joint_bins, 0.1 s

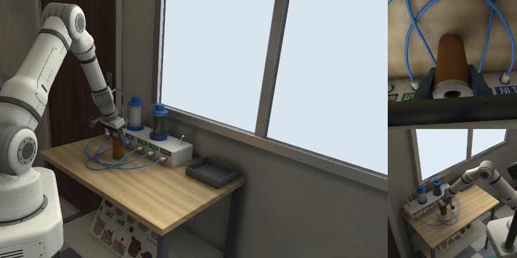R joints -55 41 103 -32 20 59, 443 473 82, 33 15 -93, -42 91 0, 48. Torso joints 518. Camera 134 -813 616, 43 84 -33, 90 -43 8

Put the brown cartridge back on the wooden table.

128 128 128 130 128 126 106 128
